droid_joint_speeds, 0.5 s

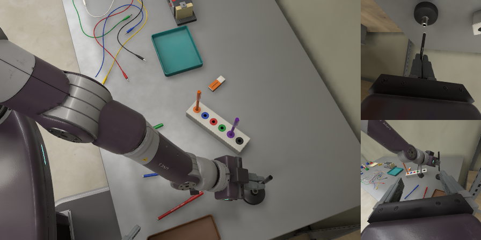R joints 50 60 38 128 -81 -84 137, 313 -149 1065, 78 60 -18, 60 -80 -5, 94. L joints -31 44 74 31 -150 26 161, 583 -67 958, 79 -21 -58, 27 96 1, 7. Torso joints 872. Camera 364 -160 1721, 10 37 -92, 96 -26 0

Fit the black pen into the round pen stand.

[0.00, 0.00, 0.00, 0.00, 0.00, 0.00, 0.00, 0.00, 0.00, 0.07, -0.03, -0.04, 0.00, 0.00, 0.01, 1.00, 0.000]
